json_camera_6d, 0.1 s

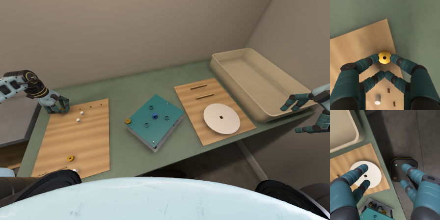R 432 27 357, 1 55 84, -3 84 -55, 63, tips 19 -40 131, 19 40 131, -19 40 131, -19 -40 131. L -580 -5 632, 0 54 84, 3 -84 54, 19, tips 18 17 131, 19 -18 131, -19 -7 127, -19 6 127. Base. Camera 1352, 0 -55 -84
{"right": {"position": [0.432, 0.027, 0.357], "rotation": [0.999, 0.022, -0.024, -0.032, 0.836, -0.548], "gripper": 0.063, "thumb": [0.019, -0.040, 0.131], "index": [0.019, 0.040, 0.131], "middle": [-0.019, 0.040, 0.131], "ring": [-0.019, -0.040, 0.131]}, "left": {"position": [-0.580, -0.005, 0.632], "rotation": [-0.999, -0.031, 0.015, 0.034, -0.838, 0.544], "gripper": 0.019, "thumb": [0.018, 0.017, 0.131], "index": [0.019, -0.018, 0.131], "middle": [-0.019, -0.007, 0.127], "ring": [-0.019, 0.006, 0.127]}, "base": [0.000, 0.000, 0.000]}

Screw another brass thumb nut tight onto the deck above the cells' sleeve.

{"right": {"position": [0.432, 0.027, 0.357], "rotation": [0.999, 0.023, -0.024, -0.032, 0.836, -0.548], "gripper": 0.064, "thumb": [0.019, -0.041, 0.131], "index": [0.019, 0.040, 0.131], "middle": [-0.019, 0.041, 0.131], "ring": [-0.019, -0.040, 0.131]}, "left": {"position": [-0.563, -0.016, 0.620], "rotation": [-1.000, 0.010, -0.012, -0.015, -0.838, 0.545], "gripper": 0.004, "thumb": [0.018, 0.006, 0.127], "index": [0.019, -0.001, 0.124], "middle": [-0.019, -0.002, 0.125], "ring": [-0.019, 0.001, 0.124]}, "base": [0.000, 0.000, 0.000]}
